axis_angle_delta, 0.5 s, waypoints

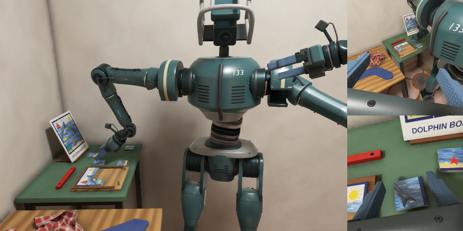R 27 -615 871, 24 -76 -60, -95 -30 0, 68. L 309 179 1329, -23 -92 -32, -89 33 -32, 110. Base. Camera 1142 101 1425, -93 -26 -27, -27 96 -3

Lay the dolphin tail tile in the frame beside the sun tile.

right position: 0.0 0.0 -3.0; rotation: -0.16 -0.10 -0.98 0.1
left position: 0.0 0.0 0.0
base: 0.0 0.0 0.0
